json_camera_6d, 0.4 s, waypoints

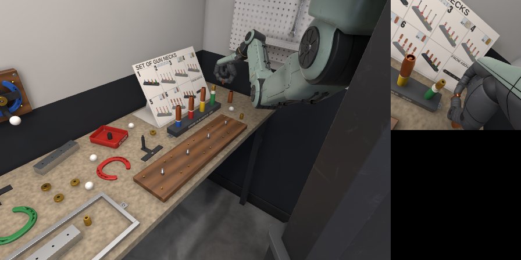R 142 -240 1212, -4 82 58, -73 -42 54, 0, tips 22 43 127, 25 67 130, 8 53 77, -14 51 68. Base. Camera 644, 5 -82 -57
{"arm": {"position": [0.142, -0.240, 1.212], "rotation": [-0.682, 0.398, -0.613, -0.730, -0.420, 0.539], "gripper": 0.000, "thumb": [0.022, 0.043, 0.127], "index": [0.025, 0.067, 0.130], "middle": [0.008, 0.053, 0.077], "ring": [-0.014, 0.051, 0.068]}, "base": [0.000, 0.000, 0.000]}

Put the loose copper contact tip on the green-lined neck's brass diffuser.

{"arm": {"position": [0.097, -0.243, 1.201], "rotation": [-0.599, 0.437, -0.671, -0.799, -0.378, 0.467], "gripper": 0.000, "thumb": [0.023, 0.049, 0.125], "index": [0.026, 0.061, 0.127], "middle": [0.008, 0.054, 0.075], "ring": [-0.014, 0.051, 0.068]}, "base": [0.000, 0.000, 0.000]}
